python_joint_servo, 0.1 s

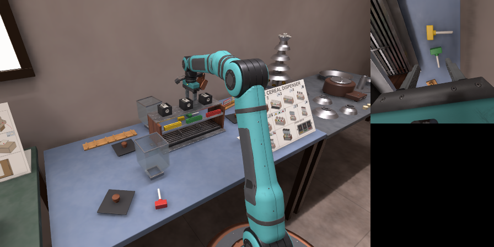R joints 28 22 82 0 76 75, 778 -378 121, 0 0 -100, 98 -22 0, 64. Base. Camera -47 526 668, 60 -62 -50, -72 -69 -1
arm.servo_j([0.485, 0.383, 1.425, 0.001, 1.332, 1.308])
arm.gripper.move(0.064)
base.move(0.000, 0.000, 0.000)

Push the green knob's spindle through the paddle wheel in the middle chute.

arm.servo_j([0.477, 0.419, 1.477, 0.004, 1.238, 1.323])
